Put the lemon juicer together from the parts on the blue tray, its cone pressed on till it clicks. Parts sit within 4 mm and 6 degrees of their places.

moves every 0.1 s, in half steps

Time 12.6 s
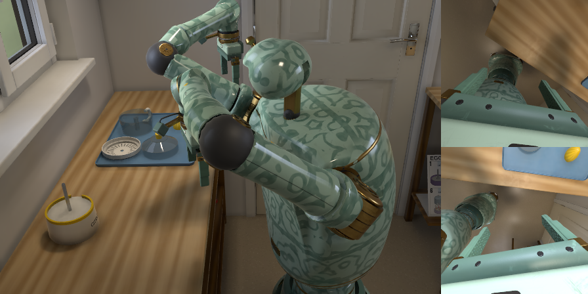C529 R502639610500600501471499596110e455601558 L478650486500600500471500596110e497592417

hold
B500498498
B501494494
R501500502 L501500502 B502487488
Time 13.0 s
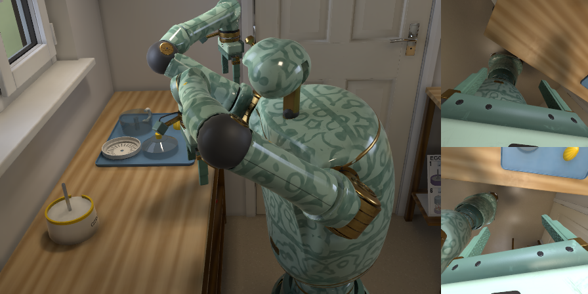C529 R503638612500600501473499596110e455601560 L477650488500600500472500596110e496592418

B502480481
B502474475
B503468470
B503463465
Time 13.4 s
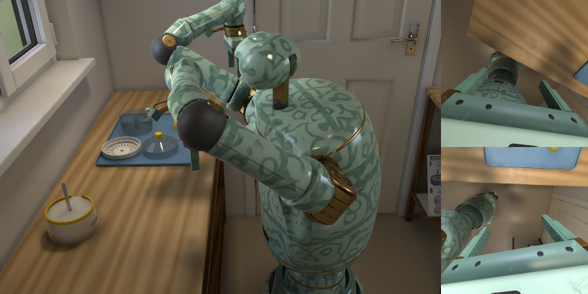C529 R508638629500600501481499598110e456601578 L472650507500600500480500598110e486592434

B503458460
B504454456
B504449452
B504446448
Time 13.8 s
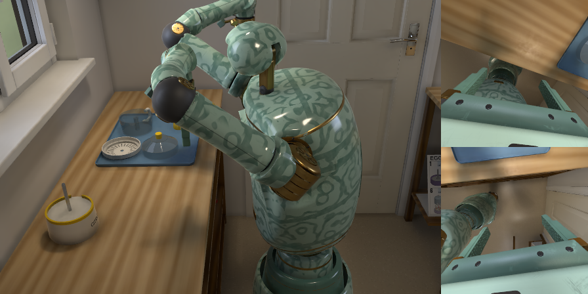C529 R519639656500600501494499600110e461601611 L467650540500600500494500600110e472592464

B504444446
B504442445
B504441444
B504441443
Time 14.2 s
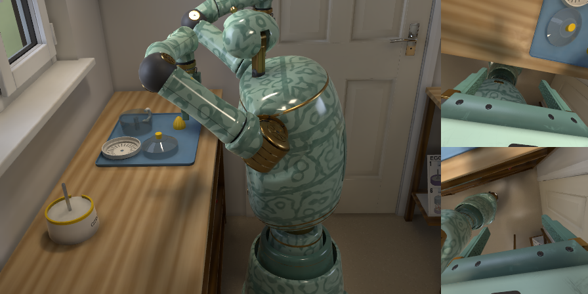C529 R539639686500600500512500599110e473601651 L468650581500600500511500599110e459592504

B503441443
L503498499 B503441445
B504444447
B504446448
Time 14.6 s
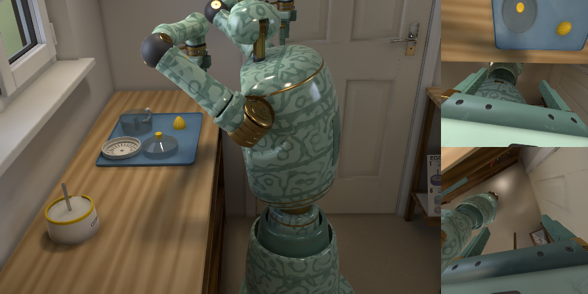C529 R563639712500600500528500596110e493601689 L475650620500600500528500596110e454592547

B504450452
B504453456
B503458460
B503463464
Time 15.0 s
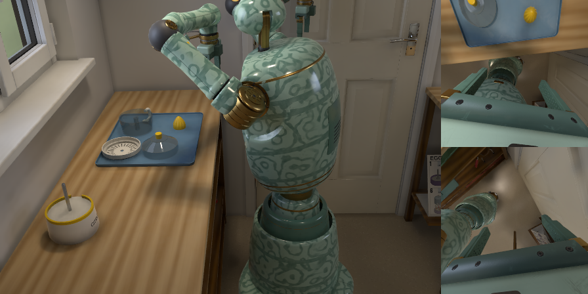C529 R585639729500600500540500591110e513601717 L486650650500600500540500592110e455592581

B503469470
B503474475
B502480481
B501487488
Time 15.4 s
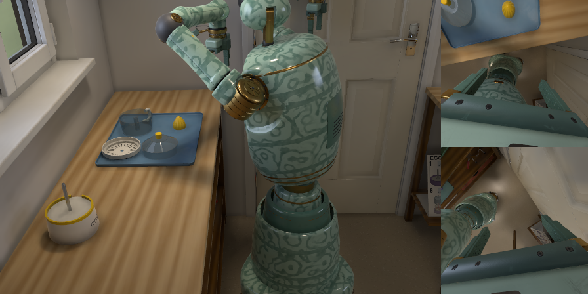C529 R597639737500600500547500588110e526601731 L493650665500600500546500589110e457592601

B501494494
hold
hold
hold
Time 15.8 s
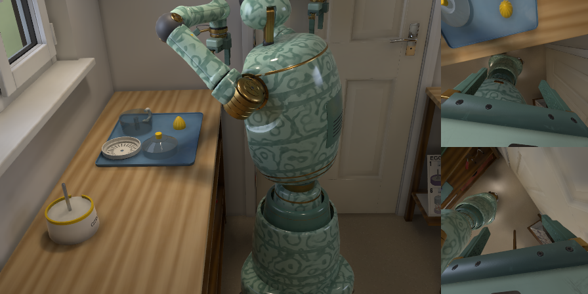C529 R598639737501600500547499588110e528601733 L493650666500600500547500588110e458592604

hold
E502500
E515498
E539495
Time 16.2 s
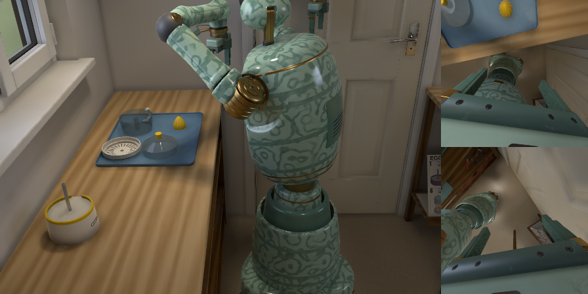C529 R598639737501600500547499588110e528601733 L493650666500600500547500588110e458592604

E569491
E599487
E625484
E645481
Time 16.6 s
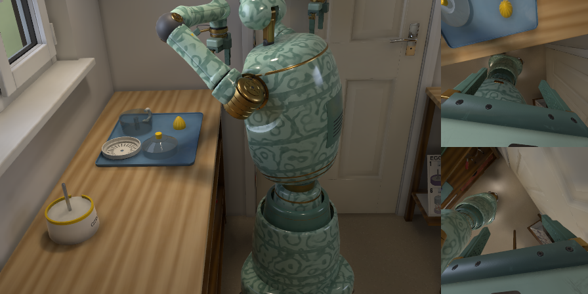C529 R598639737501600500547500588110e528601733 L493650666500600500547500588110e458592604

E658480
E662479
E658480
E646481
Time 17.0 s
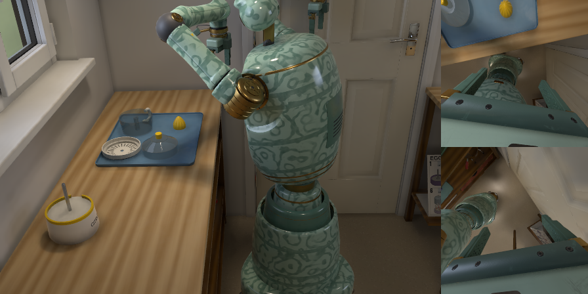C529 R598639737501600500547500588110e528601733 L493650666500600500547500588110e458592604

E626484
E600487
E568491
hold
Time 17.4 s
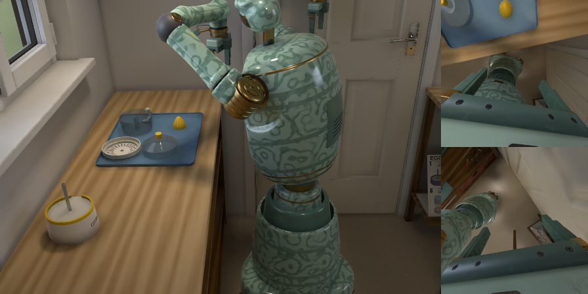C529 R598639737501600500547500588110e528601733 L493650666500600500547500588110e458592604

hold
hold
hold
hold
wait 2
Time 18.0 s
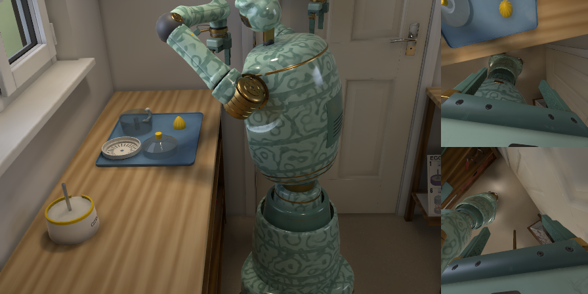C529 R598639737501600500547500588110e528601733 L493650666500600500547500588110e458592604

L480508499500498500500
L454520500500496500500
L431530502500494500500
L415536501500492500500
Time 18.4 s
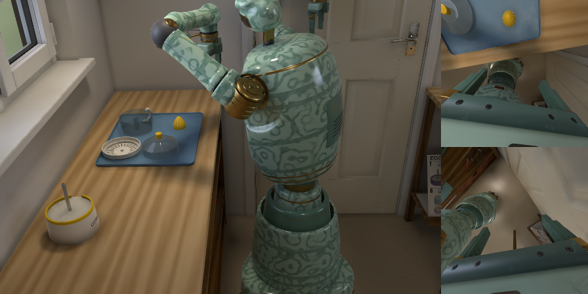C529 R598639737500600500547500588110e528601733 L482655666500600500544500590110e453596601

L406540501500490500500
L404540500502490501500
L406540501501492502500
L406540501499492502500
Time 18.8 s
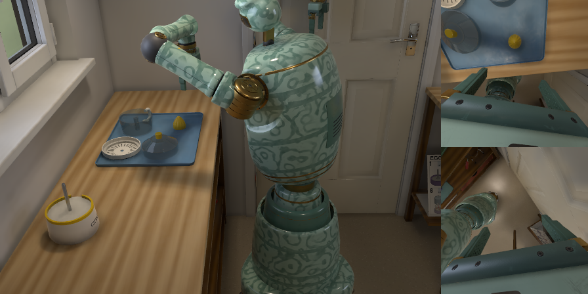C529 R598639737500600500547500588110e528601733 L461664666500600500537500593110e445605597

L404540502500490500500
L404542502502490501500
L406542501501492502500
L406540501499492502500e484546500
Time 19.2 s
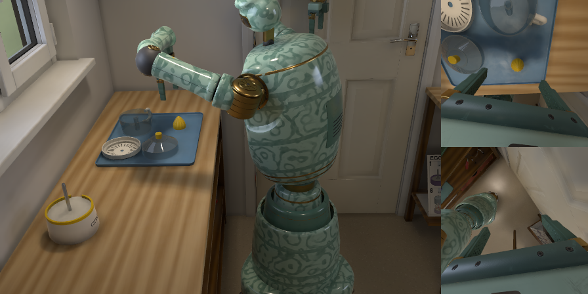C529 R598639737500600500547500588110e528601733 L439674666500600500531500595110e440614595

L406540503499490502500e486548505
L406540503501490502500
L406538503502492501500
L412534503502492501500
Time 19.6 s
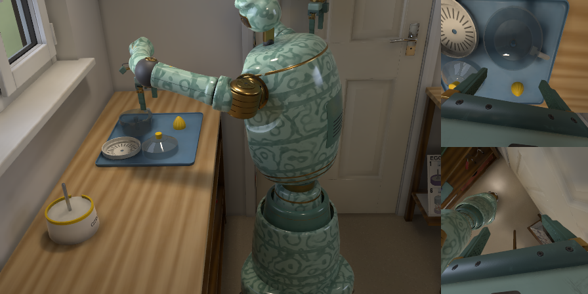C529 R598639737501600500547499588110e528601733 L419683666501600500524500597110e438625597

L431528504501494502500
L449522503501496502460
L468512504501496502460
L483504502499498502460
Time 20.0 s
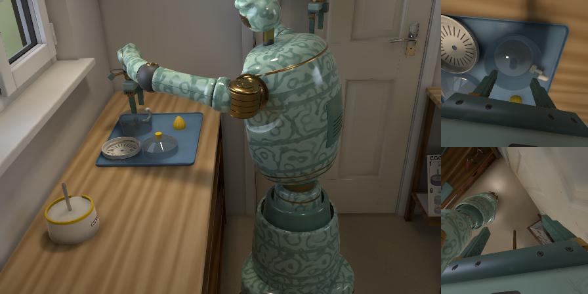C529 R598639737501600500547499588110e528601733 L409688667501600500521500598070e438630601

L493500502499500502474
hold
hold
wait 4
L502496499
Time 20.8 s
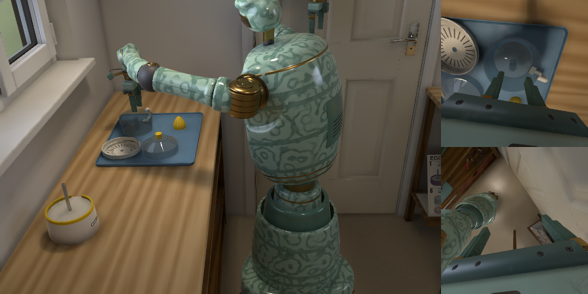C529 R598639737501600500547500588110e528601733 L408688667500600500521500598044e439631602

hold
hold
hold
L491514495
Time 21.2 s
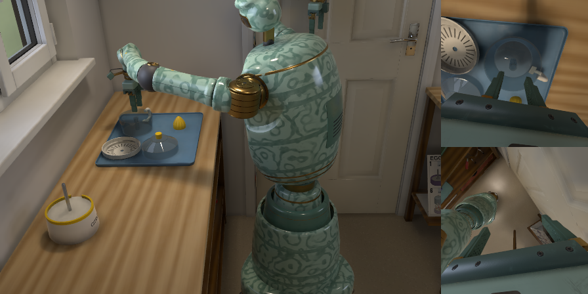C529 R598639737501600500547500588110e528601733 L408688667500600500521500598044e439630602

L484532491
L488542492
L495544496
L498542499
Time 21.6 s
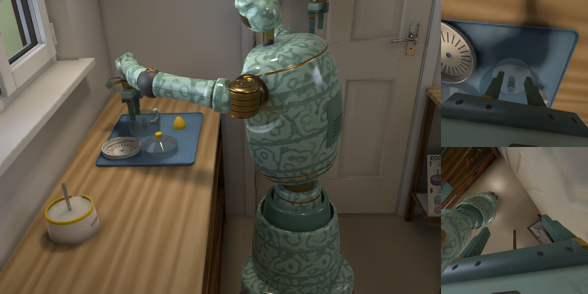C529 R598639737501600500547500588110e528601733 L406697665500600500521500598044e438636602

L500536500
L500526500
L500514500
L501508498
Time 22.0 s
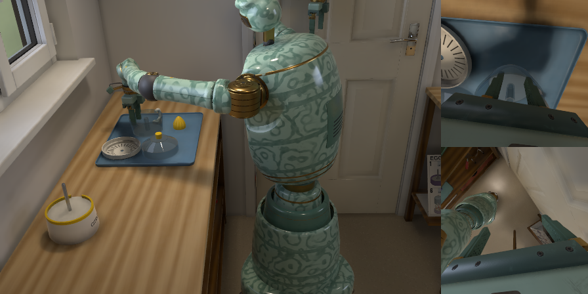C529 R598639737500600500547500588110e528601733 L406702666500600500521500598044e438639602

hold
hold
hold
L518502495
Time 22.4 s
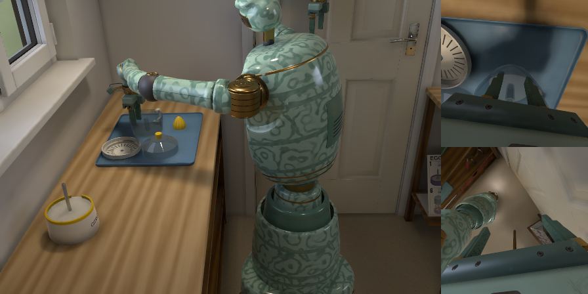C529 R598639737501600500547500588110e528601733 L406702665500600500521500598044e438639602

L536502491
L542500489
L541500488
L531498492
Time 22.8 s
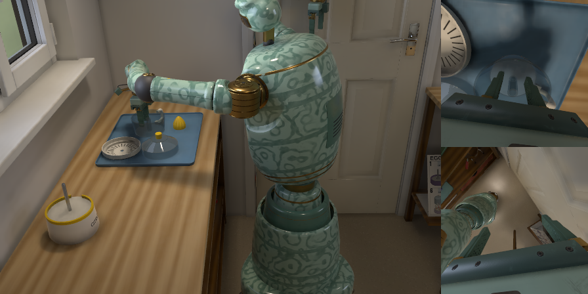C529 R598639737501600500547500588110e528601733 L415703663499600500521500598044e436637596

L518498497501500498500
L509500498
hold
hold
hold
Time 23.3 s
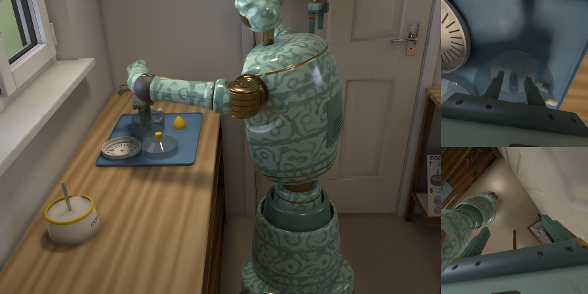C529 R598639737501600500547500588110e528601733 L416703663500600500521500598044e436637595

L507498498
L511500497
L511500497
L509500496
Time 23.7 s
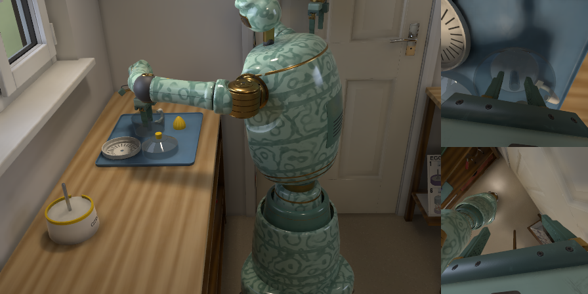C529 R598639737501600500547500588110e528601733 L418703663500600500521500598044e435637594

hold
hold
L502498501500500500472
hold
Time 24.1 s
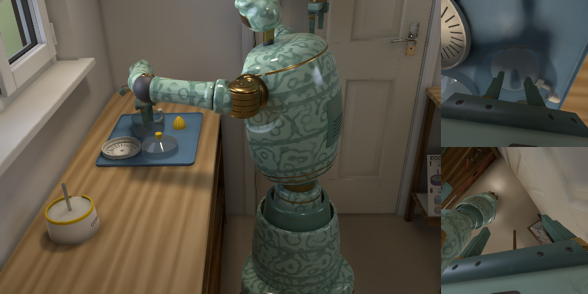C529 R598639737501600500547499588110e528601733 L418703662500600500521500598029e435637594

hold
L500500500
hold
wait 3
L501474498
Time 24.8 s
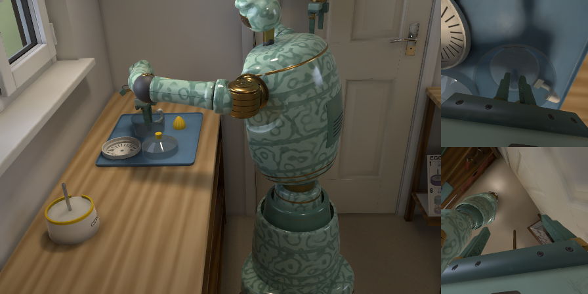C529 R598639737501600500547500588110e528601733 L418702663500600500521500598019e435637594

L501446498
L501418498500498500500
L501400496500496500500
L497392487500494500500
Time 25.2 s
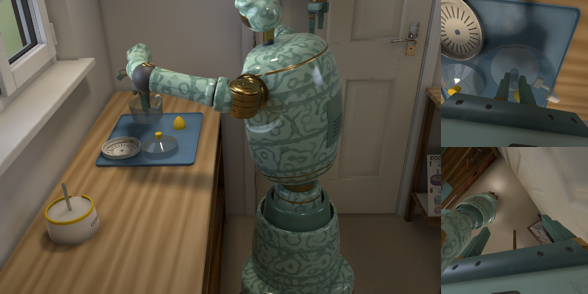C529 R598639737501600500547500588110e528601733 L418684662500600500519500598019e436627593

L493396473500492500500e511432476
L487408451500490500500e507440460
L482422431500490500500
L478444413500490500500
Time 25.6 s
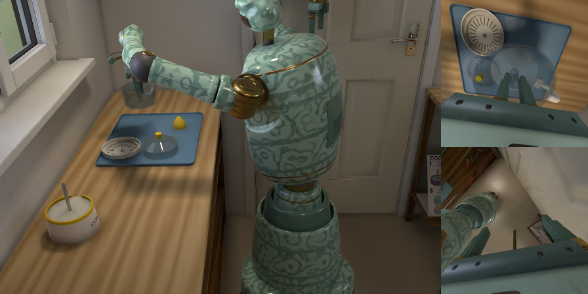C529 R598639737501600500547500588110e528601733 L415665650500600501512499599019e438615583

L475464402498490499500
L473480395498492499500
L472492393498492499500
L472498393498492499500
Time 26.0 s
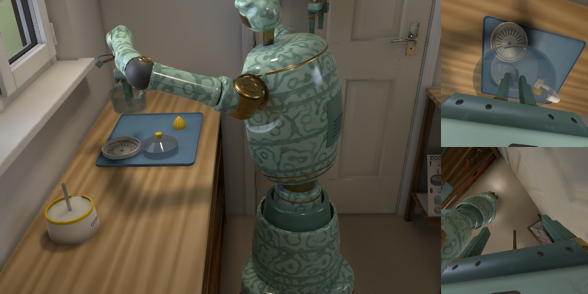C529 R598639737501600500547500588110e528601733 L409662627500600500506500600019e438613564

L472498393500492500500
L472496393500492500500
L472496393498492499500
L472496393498492499500
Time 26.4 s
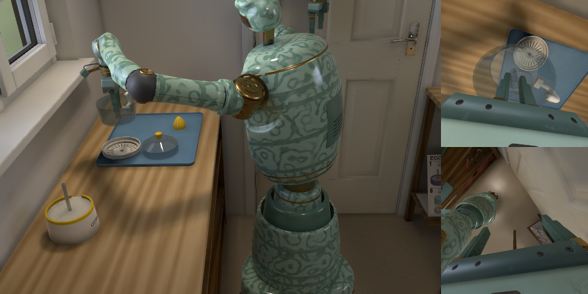C529 R598639737501600500547500588110e528601733 L403661604500600500500500600019e441616546

L474496393500492500500
L474498391500492500500
L472498393498492499500
L471496394498492499500
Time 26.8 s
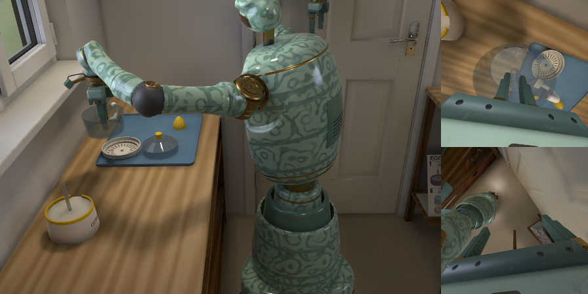C529 R598639737500600500547500588110e528601733 L398660581500600501494499600019e447620533

L472496393498492501500
L474496391499492502500
L474496393500492500500
L471496394498492499500
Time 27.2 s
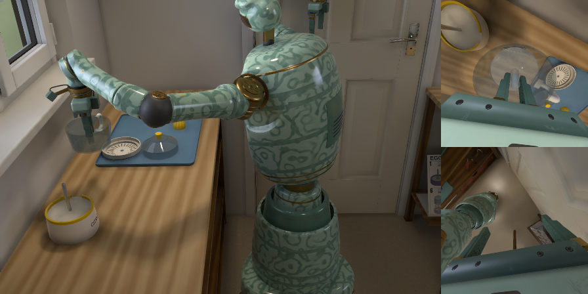C529 R598639737500600500547500588110e528601733 L392660558500600501488499599019e452624524

L471496394498492501500
L473496395499494502500
L474496393500492500500
L473498395498492499500
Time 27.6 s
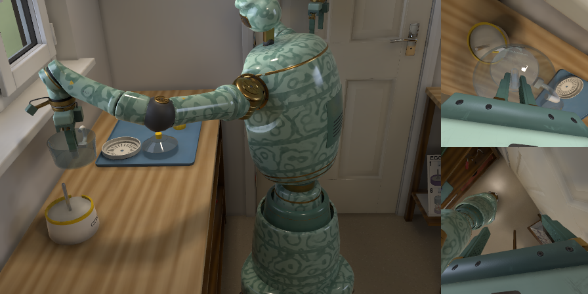C529 R598639737500600500547500588110e528601733 L386659535501600501483499598019e453626522

L472498399498492501500
L477496417
L484496439498496501500
L490496462
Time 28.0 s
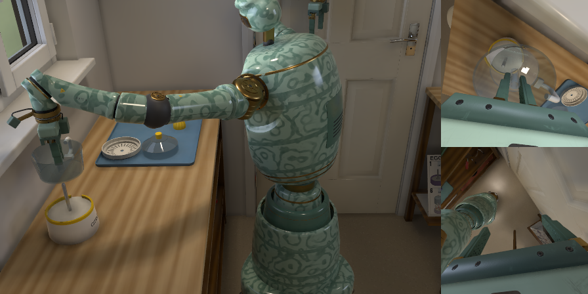C529 R598639737500600500547499588110e528601733 L382659518500600501479499598019e451625525

L495498480
L498500491
hold
L500498500
hold
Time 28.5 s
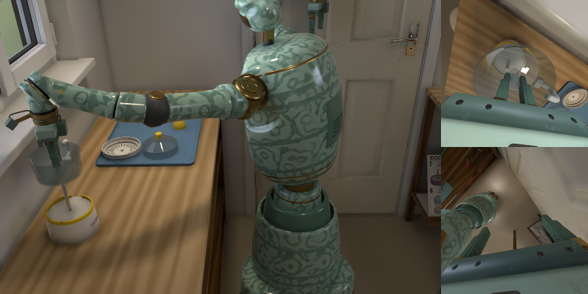C529 R598639737501600500547499588110e528601733 L381659517500600500479500598019e450625526

hold
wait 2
L507502490
L512508478501502498500
L513510477501504496500
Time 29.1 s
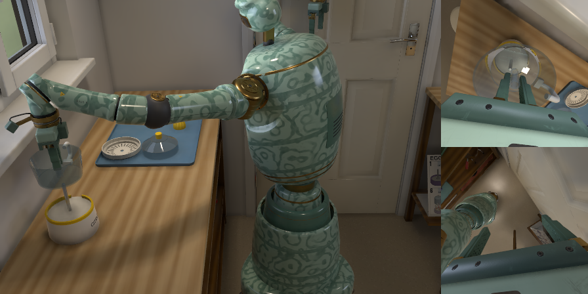C529 R598639737501600500547499588110e528601733 L383660514501600501480500598019e450626525

L511512484
L507510491
L503508497500502500500
L502508499
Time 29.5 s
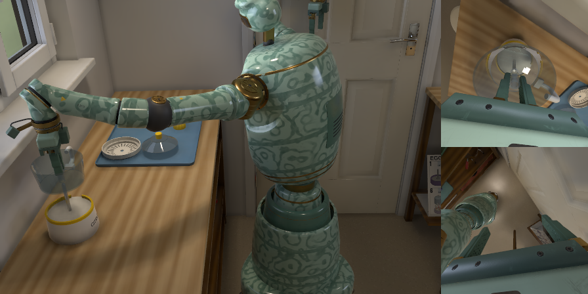C529 R598639737501600500547499588110e528601733 L384663512502600501481500598019e451627524

L502512501
L500518500
L501524498
L500538500
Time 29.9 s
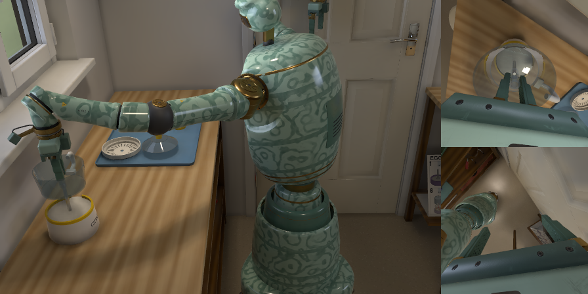C529 R598639737501600500547499588110e528601733 L384668512502600501481500598019e452629522

L502550501
L502556501
L500556500
L500548500
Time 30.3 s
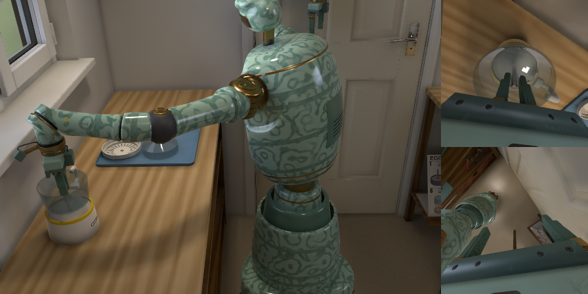C529 R598639737501600500547500588110e528601733 L384681512502600500481500598019e454634519

L502538501
L502530501
L500522500
L500510500
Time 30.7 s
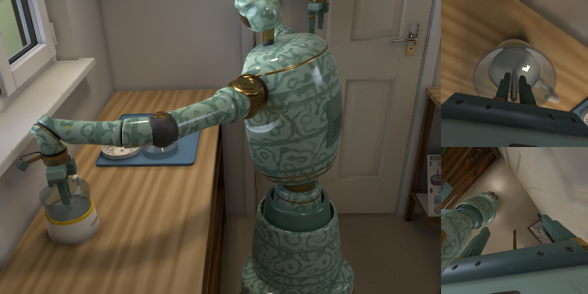C529 R598639737501600500547499588110e528601733 L384687512502600500481500598019e454636519

hold
hold
L502502501500500500521
hold
hold
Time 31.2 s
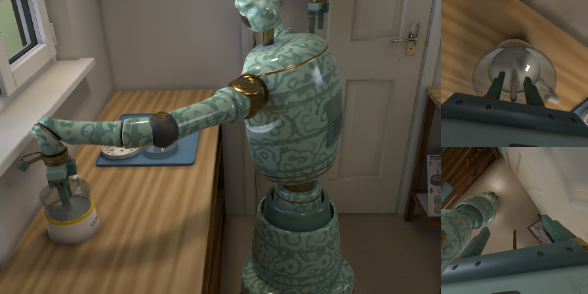C529 R598639737501600500547499588110e528601733 L384687512502600500481500598040e455636518

hold
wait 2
L501474498
L501448498
L499424502e491470510
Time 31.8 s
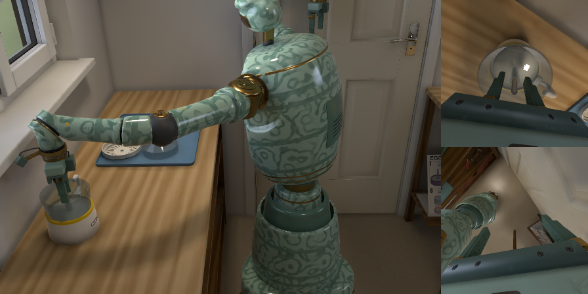C529 R598639737501600500547499588110e528601733 L384682512502600501481500598040e454635519

L501410502500502500500e489464518
L503416511500510500500e491468516
L508436523498518499500e497476510
L511464542498520499500
